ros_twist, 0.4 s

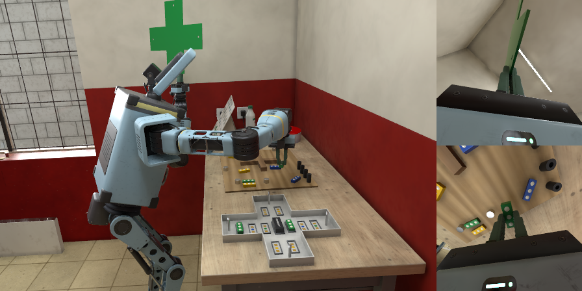R 550 -350 108, 0 -1 -100, 74 -67 1, 19. L 345 343 477, 7 3 100, -87 -49 8, 4. Base. Camera -249 -1416 635, 40 86 -32, 90 -43 -5

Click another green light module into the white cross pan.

right_twist: {linear: {x: -0.173, y: -0.174, z: 0.001}, angular: {x: 0.01, y: 0.00, z: 0.20}}
right_gripper: {position: 0.000}
left_twist: {linear: {x: 0.000, y: 0.000, z: 0.000}, angular: {x: 0.00, y: 0.00, z: 0.00}}
left_gripper: {position: 0.000}
cmd_vel: {linear: {x: 0.000, y: 0.000}, angular: {z: 0.000}}
